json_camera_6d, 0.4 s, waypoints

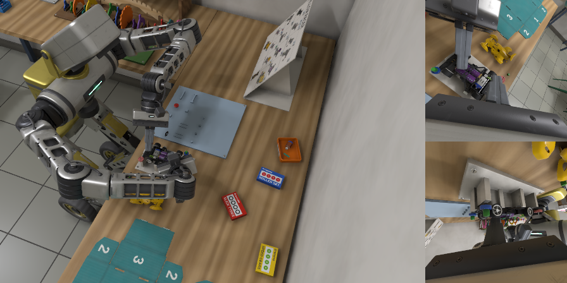R -135 49 1132, -27 -36 89, -94 31 -16, 0. L -210 18 1121, -12 96 24, -96 -5 -27, 0. Base. Camera 1034, 5 -58 -82
{"right": {"position": [-0.135, 0.049, 1.132], "rotation": [0.219, 0.878, 0.425, -0.937, 0.310, -0.158], "gripper": 0.000}, "left": {"position": [-0.210, 0.018, 1.121], "rotation": [0.245, 0.264, -0.933, -0.962, -0.051, -0.267], "gripper": 0.000}, "base": [0.000, 0.000, 0.000]}

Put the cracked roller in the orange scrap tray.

{"right": {"position": [-0.138, 0.063, 1.152], "rotation": [0.214, 0.896, 0.389, -0.936, 0.302, -0.180], "gripper": 0.000}, "left": {"position": [-0.224, 0.026, 1.117], "rotation": [0.677, 0.329, -0.659, -0.730, 0.412, -0.545], "gripper": 0.000}, "base": [0.000, 0.000, 0.000]}
